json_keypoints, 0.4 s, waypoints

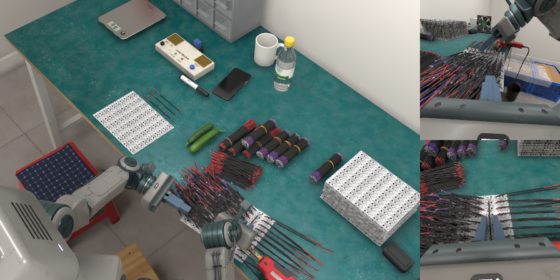R 519 -392 31, 57 -39 -72, -57 -82 0, 10. L 571 -215 21, -43 -87 -23, -90 44 0, 0. Camera -274 -294 1405, 62 1 -78, 5 -100 2
{"right": {"points": [450.6, -344.8, 117.2, 527.6, -379.4, 30.6, 510.3, -404.5, 30.6]}, "left": {"points": [621.9, -110.6, 48.9, 561.7, -211.0, 20.9, 579.6, -219.8, 21.0]}}

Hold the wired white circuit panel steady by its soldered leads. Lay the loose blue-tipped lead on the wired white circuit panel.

{"right": {"points": [420.2, -323.7, 196.1, 511.7, -337.6, 109.7, 466.0, -403.9, 109.5]}, "left": {"points": [622.3, -110.2, 49.2, 561.5, -211.3, 25.4, 579.5, -220.1, 25.3]}}
